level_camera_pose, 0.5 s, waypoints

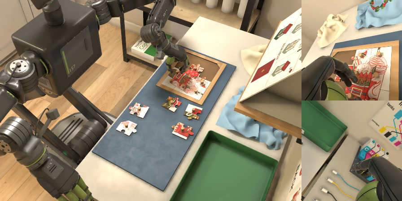R -206 783 345, 0 100 0, 86 0 -50, 96, tips 15 -12 123, 21 106 124, 4 106 125, -13 107 122, -28 104 102. L 113 939 939, 2 100 -2, -99 1 -14, 26, tips 15 -26 125, 24 -67 126, 6 -67 125, -10 -40 66, -21 -39 59. Base. Camera 1010, 0 77 64, 100 0 0
R449696336500600500586500450096t500500500i500500500m500500500r500500500l500500500 L528735485502600498401501486026t500500500i500500500m500500500r500500500l500500500 B500500500

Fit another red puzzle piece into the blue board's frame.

L523737455500600500407500537027t500501500i500499500m500499500
